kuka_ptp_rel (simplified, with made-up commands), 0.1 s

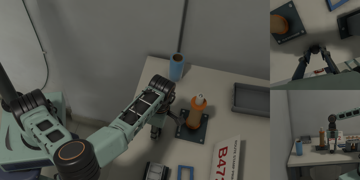R joints -115 -61 -93 119 -66 74 -101, 438 -32 31, 0 0 -100, -49 -87 0, 36. Torso joints 295. Base. Camera 294 -575 1116, 7 56 -83, 99 -12 -1

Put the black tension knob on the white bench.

PTP_REL {A1 0.05, A2 -0.01, A3 0.03, A4 0.02, A5 0.01, A6 -0.02, A7 -0.01}
GRIP(55.9)
